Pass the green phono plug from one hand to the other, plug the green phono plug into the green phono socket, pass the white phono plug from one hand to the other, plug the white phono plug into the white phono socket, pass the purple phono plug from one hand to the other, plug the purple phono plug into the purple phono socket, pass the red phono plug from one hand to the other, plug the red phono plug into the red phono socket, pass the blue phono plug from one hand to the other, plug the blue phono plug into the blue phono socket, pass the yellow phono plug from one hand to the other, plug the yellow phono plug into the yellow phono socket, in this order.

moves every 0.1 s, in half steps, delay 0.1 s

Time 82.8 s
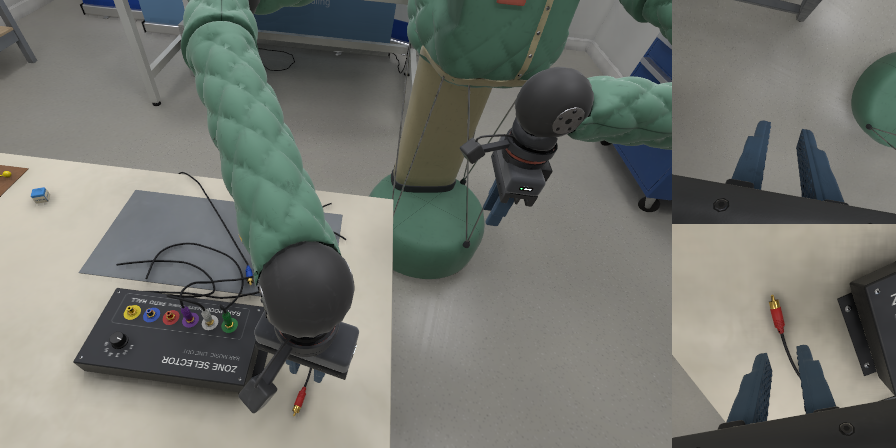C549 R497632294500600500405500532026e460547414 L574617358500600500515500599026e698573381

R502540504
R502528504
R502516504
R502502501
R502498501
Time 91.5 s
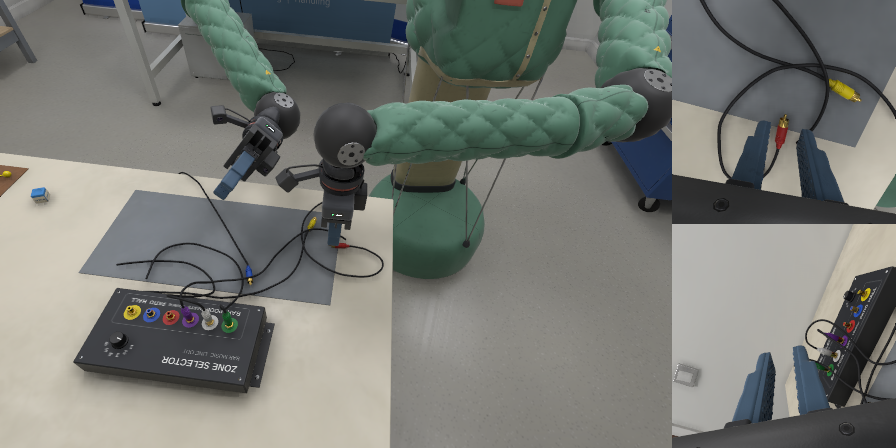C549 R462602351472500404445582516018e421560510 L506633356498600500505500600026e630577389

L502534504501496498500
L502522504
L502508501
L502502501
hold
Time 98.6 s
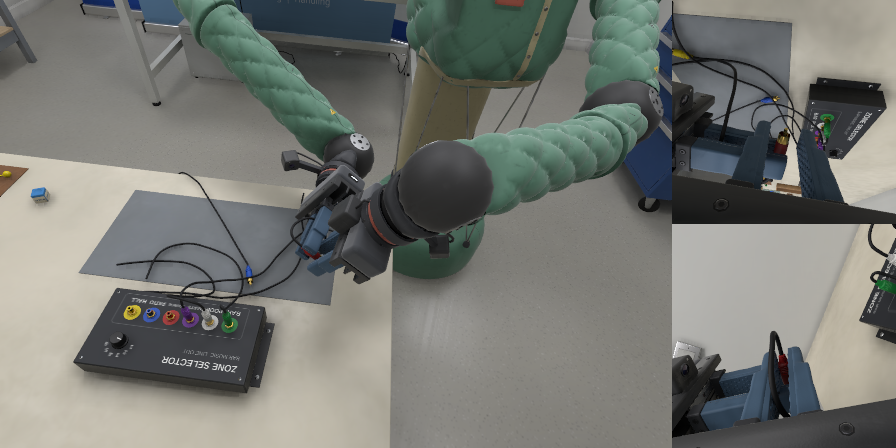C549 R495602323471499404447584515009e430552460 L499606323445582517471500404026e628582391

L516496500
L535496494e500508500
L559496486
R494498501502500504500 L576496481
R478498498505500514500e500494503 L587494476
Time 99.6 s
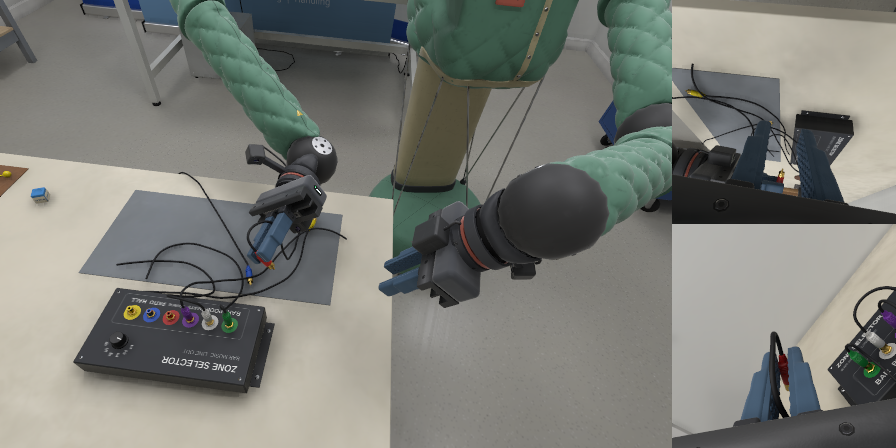C549 R476603321471500404422557524009e427553469 L523606317445582517471500404026e648589387

R395506492519500560500
R403510491517500556500 L504496501
R410514488515500549500
R429526480512500537500
R456538476506500522500 L502498504
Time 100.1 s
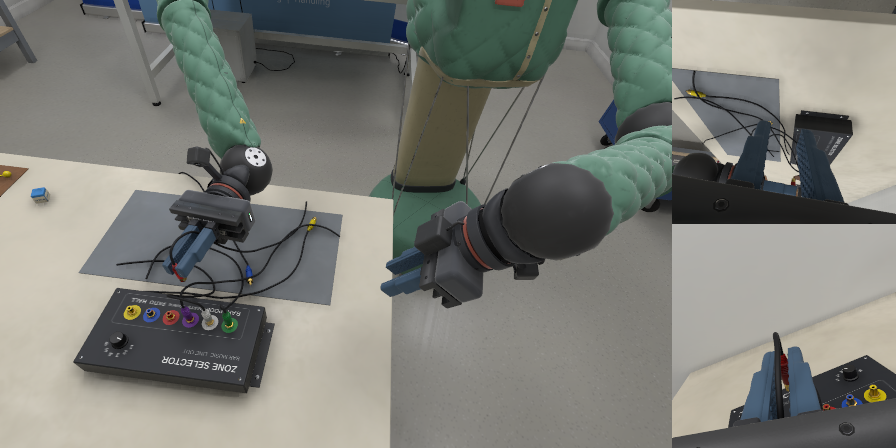C549 R449608317471500404404507529009e425554479 L523605316445582517471500404026e649589387

R481542475503500510500 L503498502
R494538482
R497528490
R501516498 L502494504
hold
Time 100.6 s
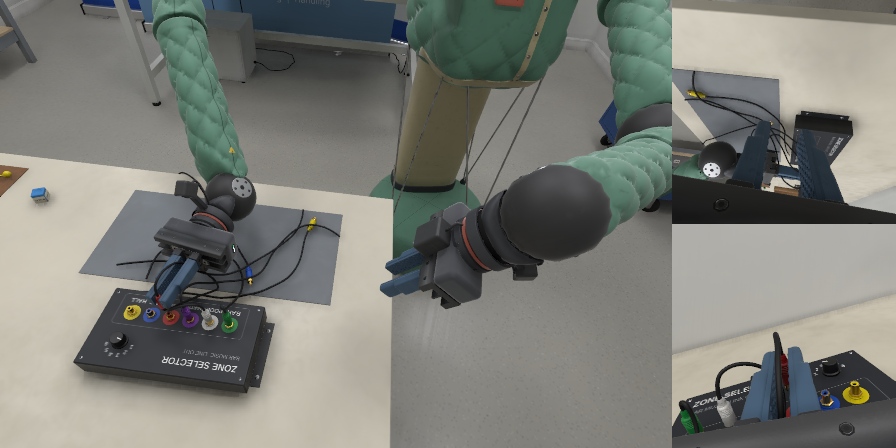C549 R444619312472500404404500528009e427556471 L523606316445582517471500404026e649589387

R502498504
hold
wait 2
R502494501
hold
hold
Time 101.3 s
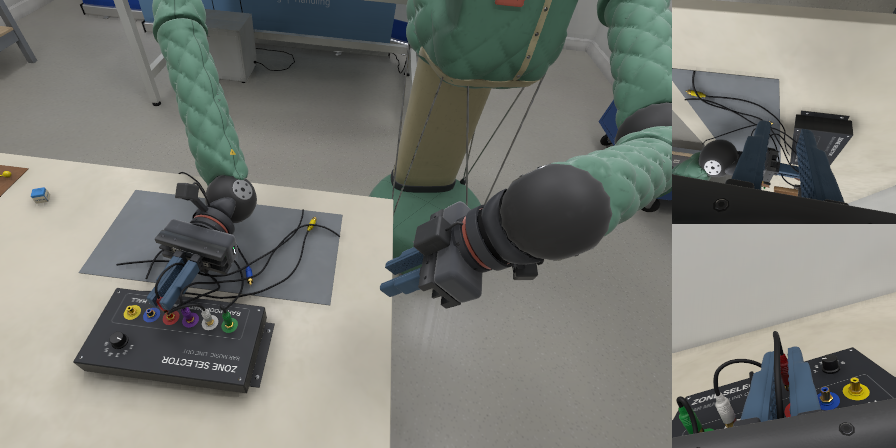C549 R444619312472500404404500528009e427556471 L523606316445582517471500404026e649589387

R502494501
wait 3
R502498504
R502502504
R502506504497500500500
R503508502
R503510502
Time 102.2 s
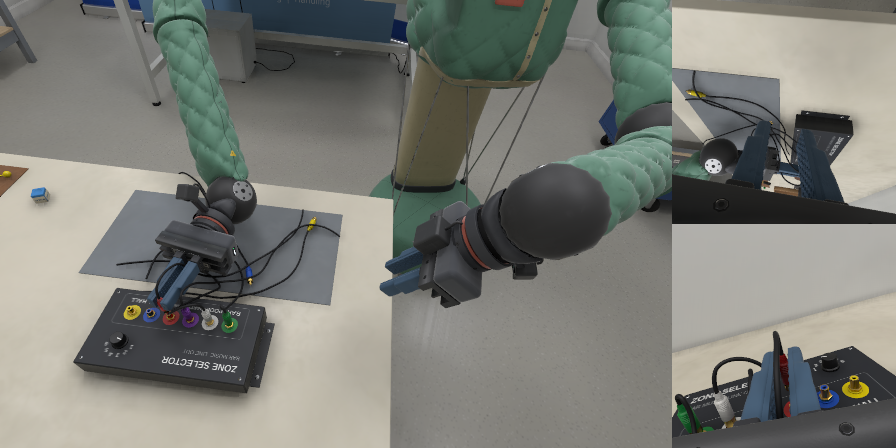C549 R444620312472499404404500528009e427556470 L523605316445582517471500404026e648589387

R502508501
R502510501
R502516501
R502518501
R502520501
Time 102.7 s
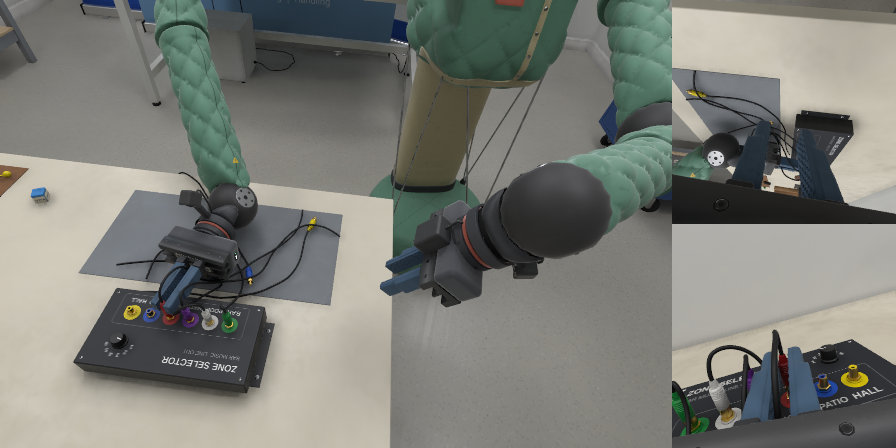C549 R444623312471498404404500529009e427557468 L523605317445582517471500404026e648589387

R502520501504500498500
hold
hold
R503508502
R503502502
R503496502
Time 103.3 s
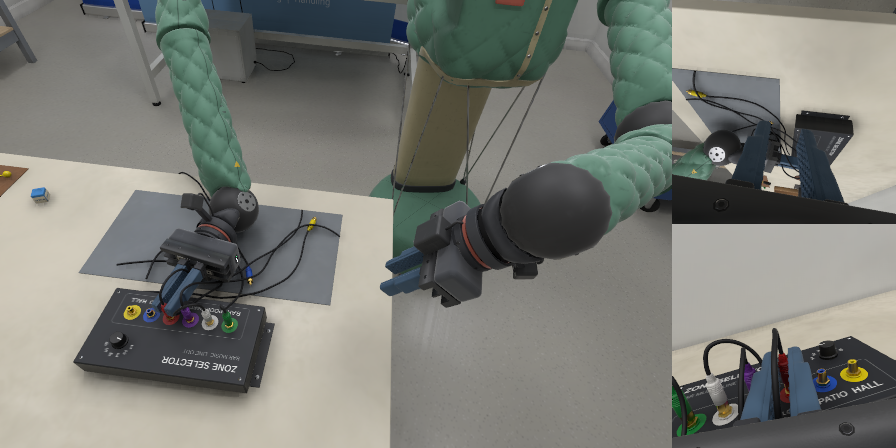C549 R444624312471497404404500529009e428557468 L523606316445582517471500404026e648589387

R503490502
hold
hold
hold
R503490502500500500510
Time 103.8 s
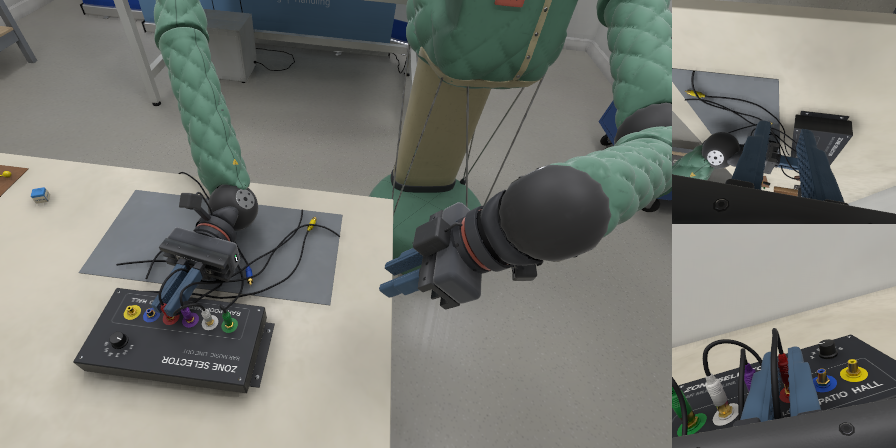C549 R444624312471500404404500529009e427557469 L523606316445582517471500404026e648589387

R503490502500500500509
hold
hold
R502496504 L503498505498500499500
R504498508 L510502520498500493500
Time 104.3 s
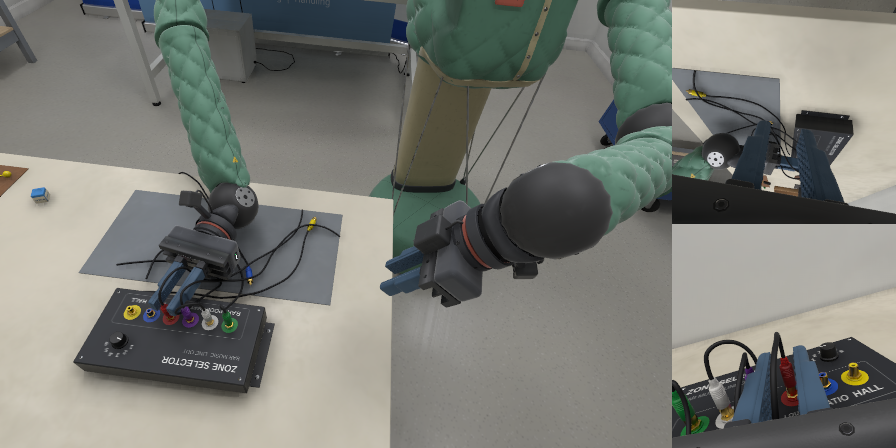C549 R444623312471500404404500529018e427557469 L523605317445582517471500404026e649589387

R507496521 L521508542495500486500
R514482541 L536514574493500474500
R520464559500500497500 L548520604488502463500
R520450562504502482500 L555520614486504459500e535506497
R521448554509502466500 L555522614488504460500
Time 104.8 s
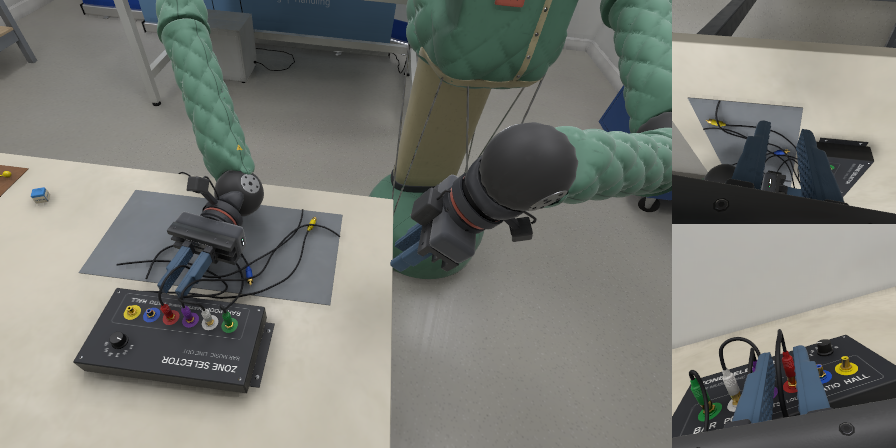C549 R447620320471500404404501529018e425557477 L530609332462592511471499404026e658591385

R520456536513506444500 L552524612488502460500
R518466522519510426500 L552522606488502460500
R519470515522514423500 L541514580493502469500e503476492
R519472515521520425500 L528508555496502479500e500462490
R518476516522528426500 L515502532498502486500e496464492
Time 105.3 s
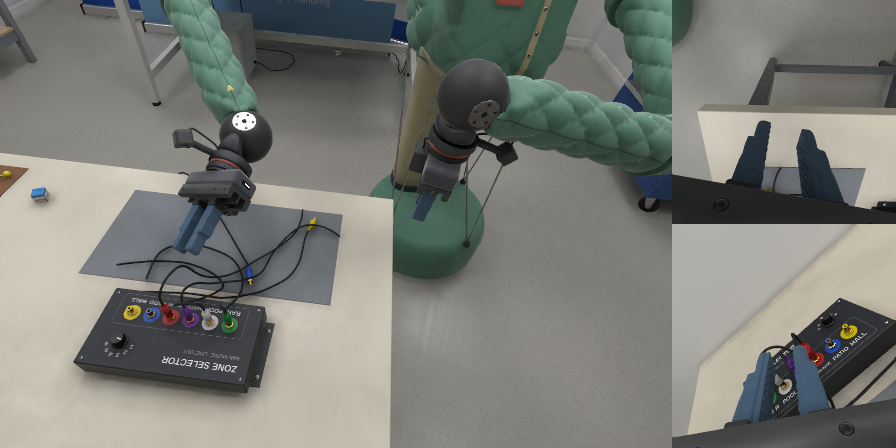C549 R452610329472530409420546540018e422556492 L543616359494600500469499405026e667589384

R522478520525534423500 L508500516e490482497
R527490524526540424500 L503498505
R529508525527548427500
R526526525529552431500
R523536523530558435500
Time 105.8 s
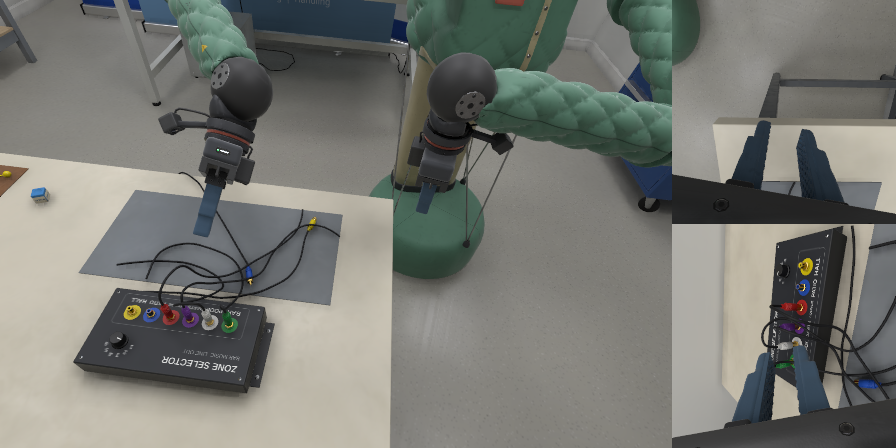C549 R457607334477566428483570570018e423553490 L545616363501600500468500405026e668584383

R520542523532562443500
R522542524533566447500e514482437 Le489504501
R522540524534568453500
R520536523538572458500
R519538525540572465500
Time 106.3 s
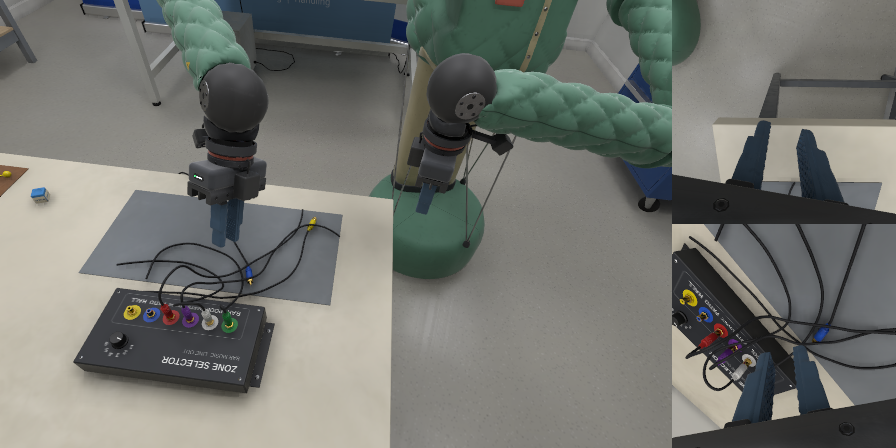C549 R463619340488592463560536571018e425550478 L545617363501600500468500405026e668585383

R520536523539574472500
R517528521533562480500e520490439
R513518515524542488500
R505506509514522495500
R503500505 L502496504
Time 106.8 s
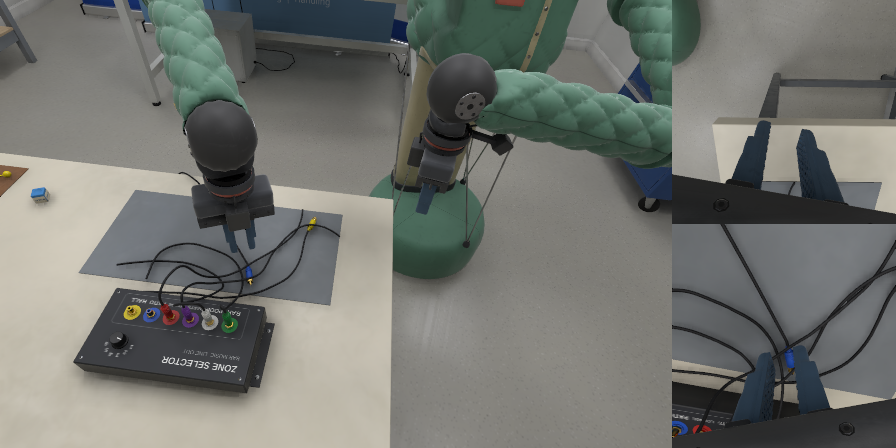C549 R467628345500600498596501530018e428548465 L545616363501600500468500405026e668584383

hold
R502496501500500500500
hold
hold
hold
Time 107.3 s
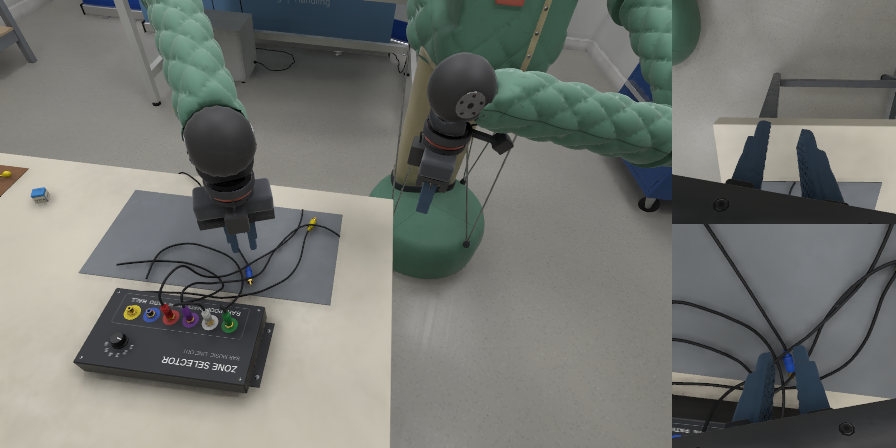C549 R467629345500600500597500526018e429548464 L545616363501600500468500405026e668584383

R500498503 L502498501
hold
hold
R502498504500496500495
R501514506500480500500
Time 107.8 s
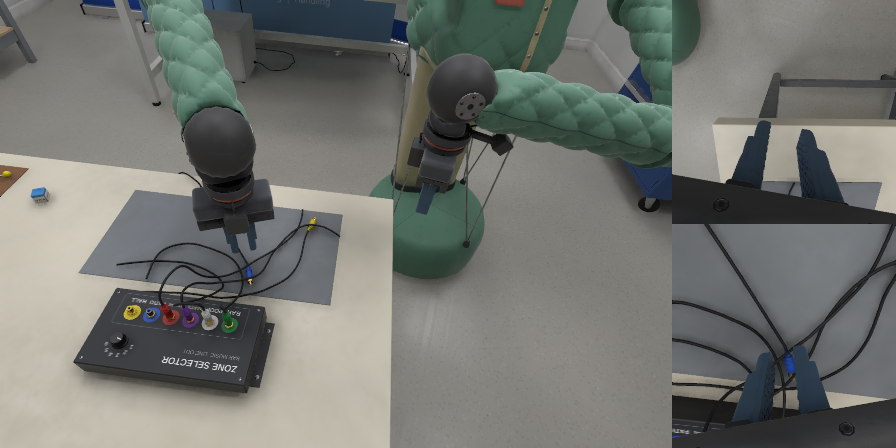C549 R467629345500600500596500526018e429548464 L545617363501600500468500405026e668585383

R499530507499464502500
R499540507499460502500
R499538507500466500500
R501528506500480500500
R500516503
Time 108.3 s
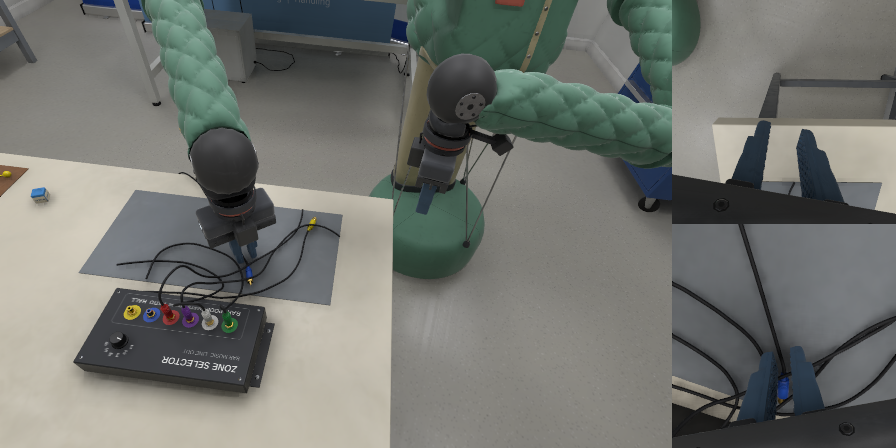C549 R467638347500600500585500553013e429550464 L545617363501600500468500405026e668585383

R502506501
hold
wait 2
R503496502500500500487
hold
hold
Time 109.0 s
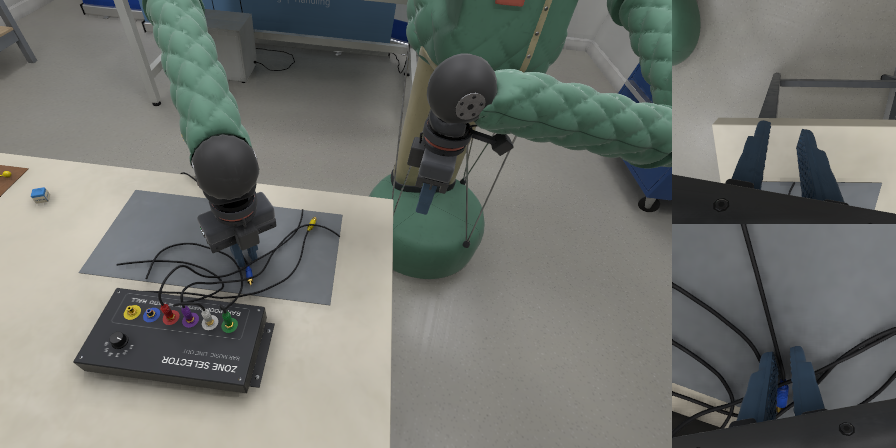C549 R467640347500600500584500554013e429551463 L545617363501600500468500405026e668585383

R500496503
hold
hold
hold
R501494506502500501500
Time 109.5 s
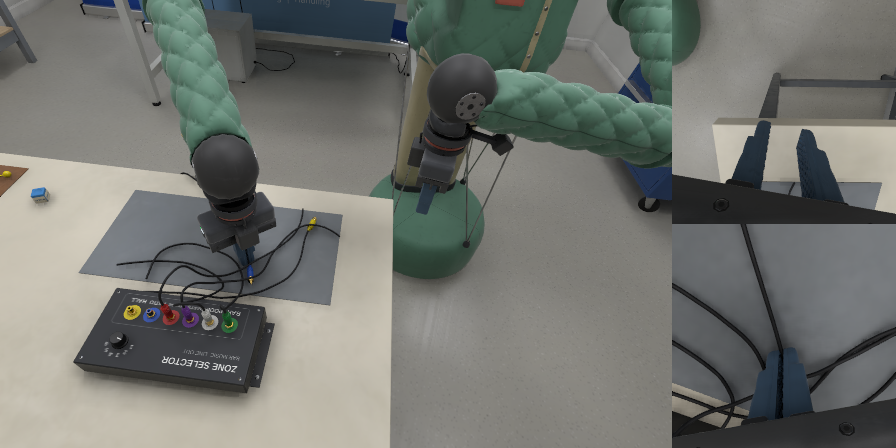C549 R467640347500600500584500554002e429551464 L545617363501600500468500405026e668585383

R496492512505500504500
R490486520509500505500
R483482528514500508500
R481478534517500511500e505492487
R480472538519500512500e505488487
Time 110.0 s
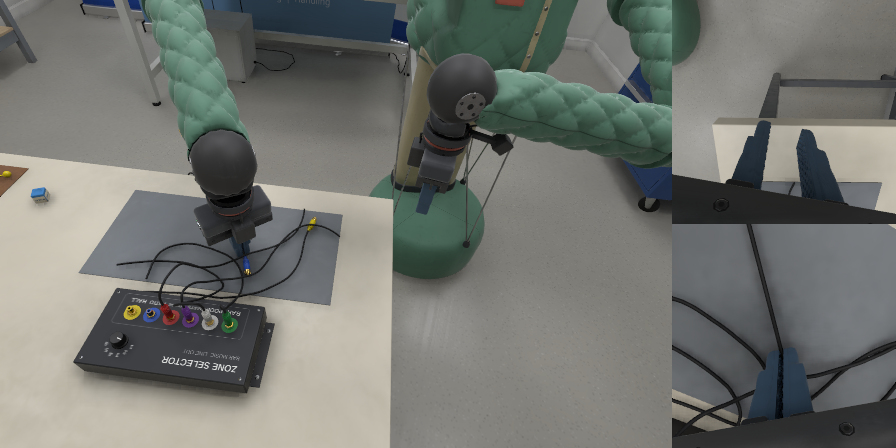C549 R463638351495600508584500554002e429550464 L545617363501600500468500405026e668585383

R479462537519500512500
R478452538519500512500
R481454534517500511500
R487464526513500510500
R493476515508500506500
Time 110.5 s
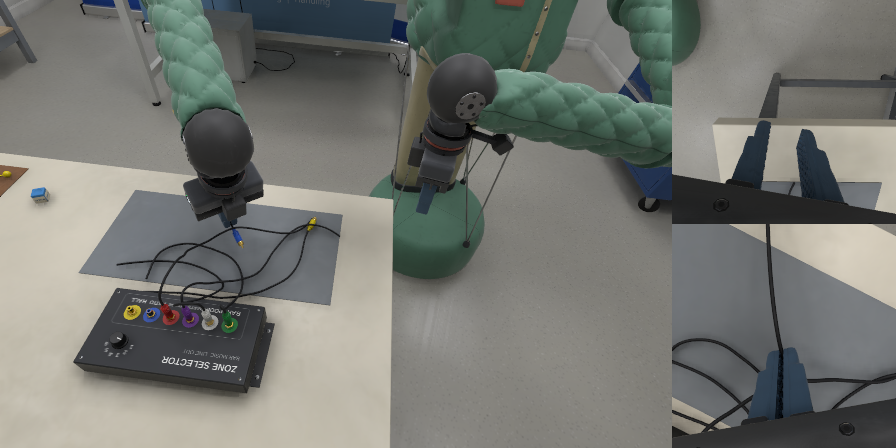C549 R458628360485596524584500554002e428548466 L545616363501600500468500405026e668585383

R498488509
hold
hold
hold
hold
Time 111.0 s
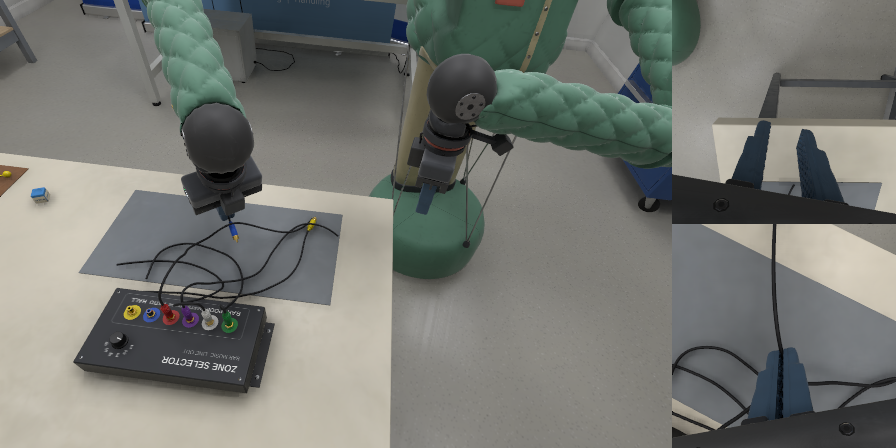C549 R457627362483595526584500554002e428548466 L545617363501600500468500405026e668585383

hold
hold
hold
hold
hold
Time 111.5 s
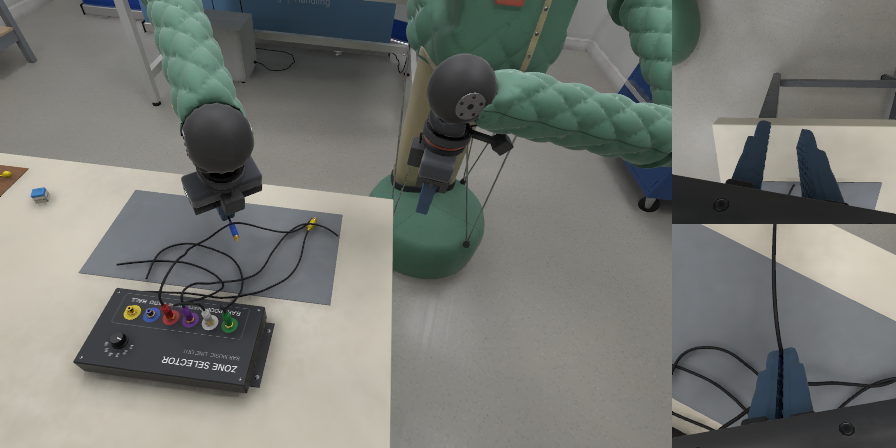C549 R457627362483595526584500554002e428548466 L545617363501600500468500405026e668585383

hold
hold
hold
hold
hold
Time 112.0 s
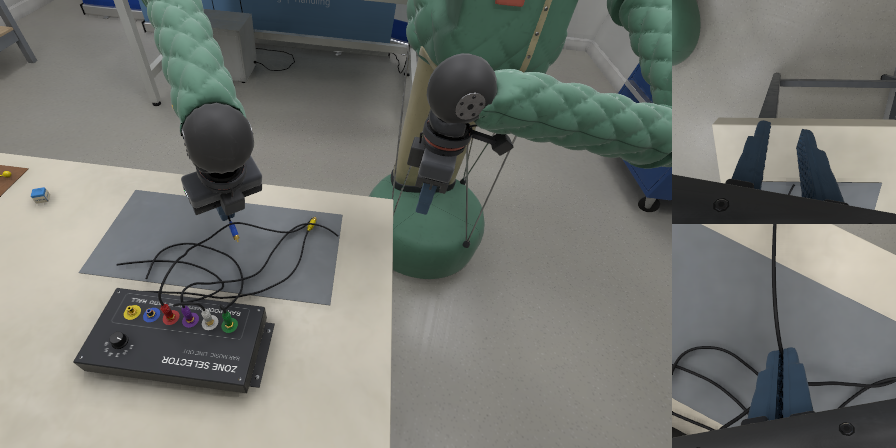C549 R457627362483595526584500554002e428548466 L545617363501600500468500405026e668585383

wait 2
R503490505
R506484512500498500500
R509472525500494500500
R511460534500492500500
R515448542498492499500
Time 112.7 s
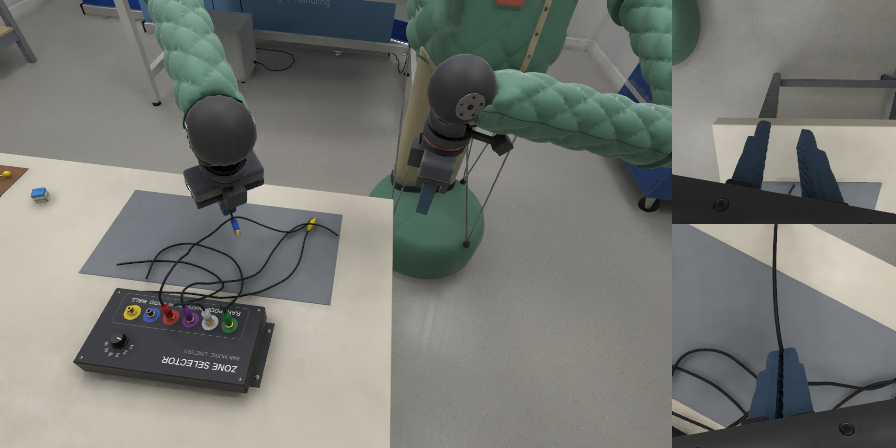C549 R458624364483595526583500556002e427548469 L545617363501600500468500405026e668585383

R517440549498490499500
R522438553498488499500
R528436552498488499500
R536436548500488497500
R544438547500488497500
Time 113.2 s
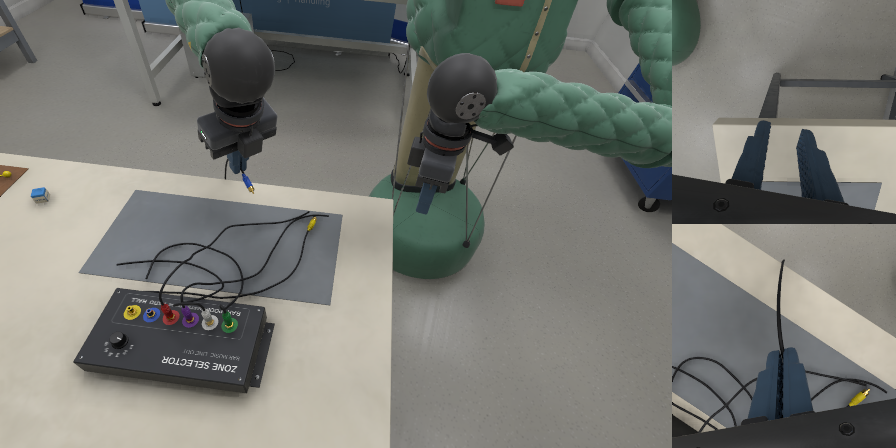C549 R463609377481596521577501564002e424549482 L545616363501600500468500405026e668585383

R550438544500488497500
R552438543498488496500
R549446538498490496500
R539456531498492499500
R527470521498494499500
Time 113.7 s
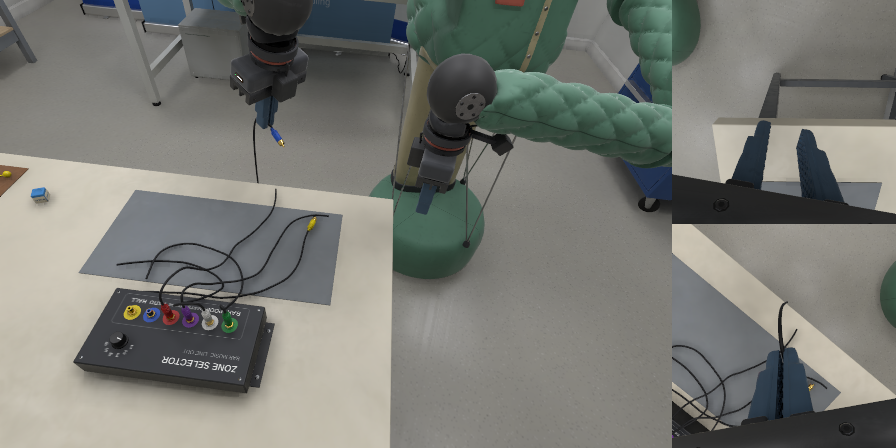C549 R475593388482597517569500572002e423550488 L545617363501600500468500405026e668585383

R516480512
R508490506
R505494504
hold
hold
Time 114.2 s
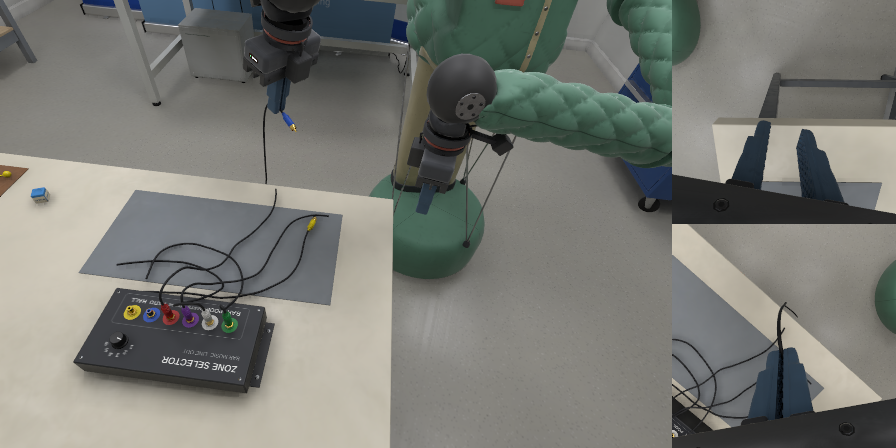C549 R479589391482597516567500574002e423550489 L545617363501600500468500405026e668585383

hold
hold
hold
hold
hold
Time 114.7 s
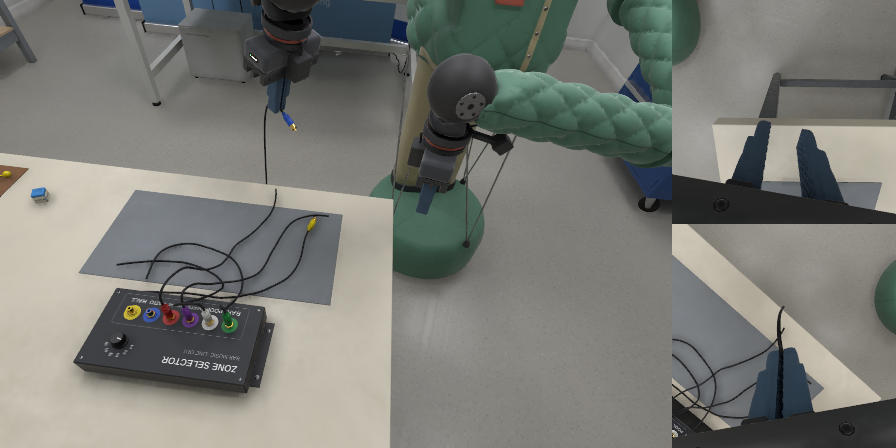C549 R479589391482597516567500574002e423550489 L545617363501600500468500405026e668585383

hold
hold
hold
hold
hold
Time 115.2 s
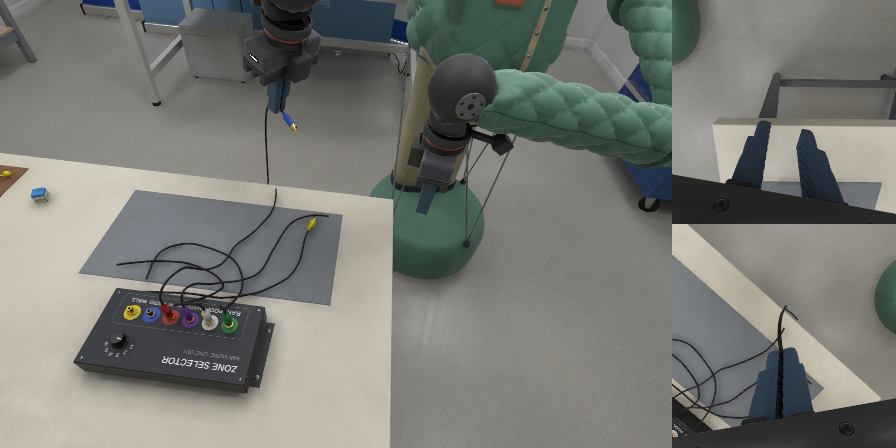C549 R479589391482597516567500574002e423550489 L545617363501600500468500405026e668585383

hold
hold
hold
hold
hold
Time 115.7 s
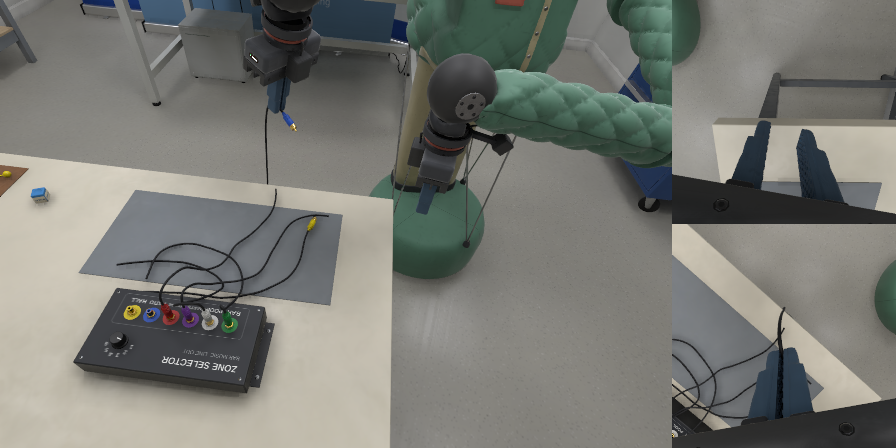C549 R479589391482597516567500574002e423550489 L545617363501600500468500405026e668585383

hold
hold
hold
R510506497498502499500
R519518492498504499500
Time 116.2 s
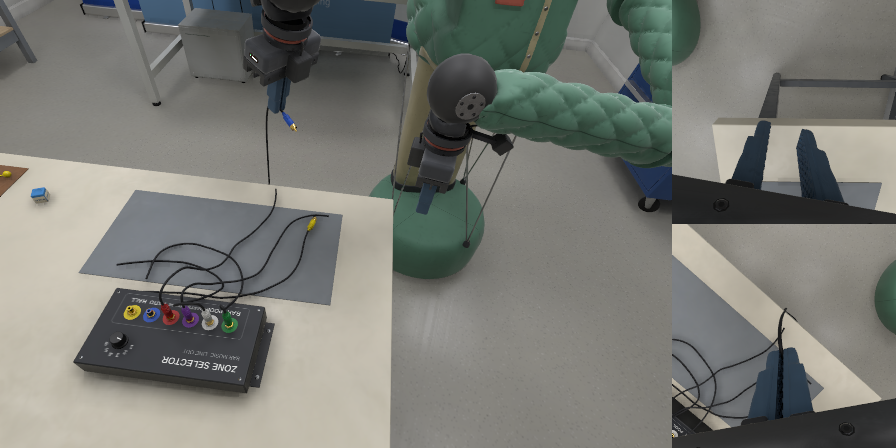C549 R479589391482597516568500574002e423550488 L545617363501600500468500405026e668585383

R532536485494510498500
R547552476492516497500
R559568470489520494500e511488453
R563576465489522494500e512484449
R560576466488522493500
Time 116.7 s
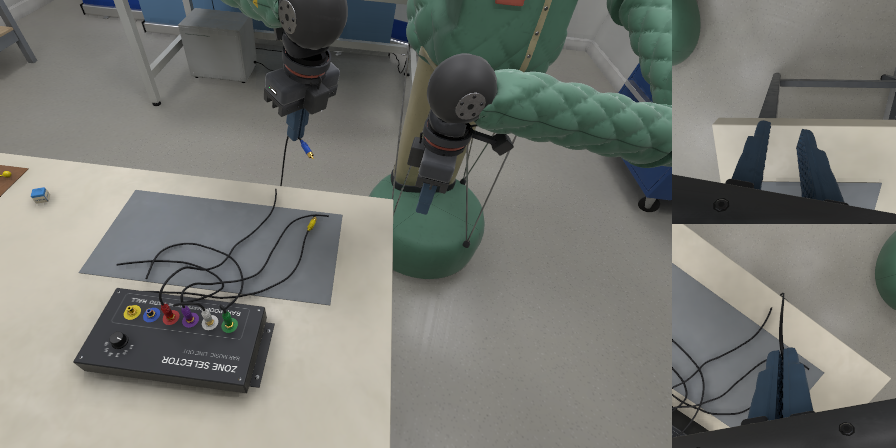C549 R489602385486598513575502566002e424548481 L545617363501600500468500405026e668584383

R558576462488522493500
R551574461488522493500
R538568461491522493500
R530566458491524493500
R526562457489522491500
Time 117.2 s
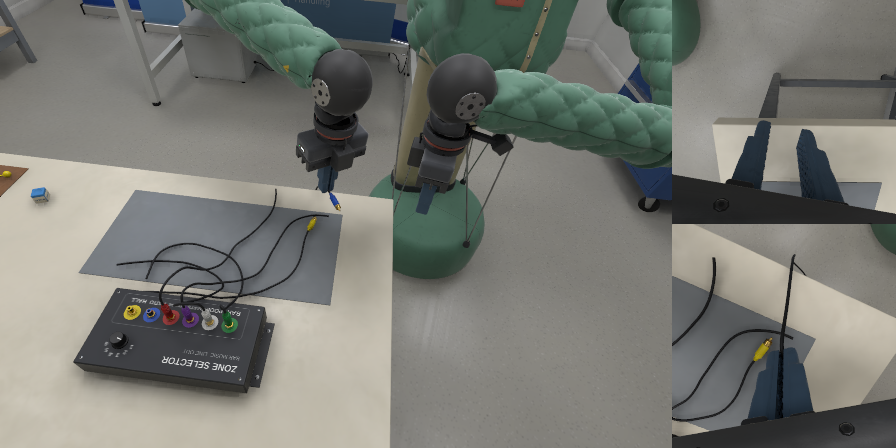C549 R503625373495600506589502546002e428547466 L545617363501600500468500405026e668585382

R521554463491518493500
R515544471494514495500e513502464
R509534482497508498500
R506520489498504499500
R504512495
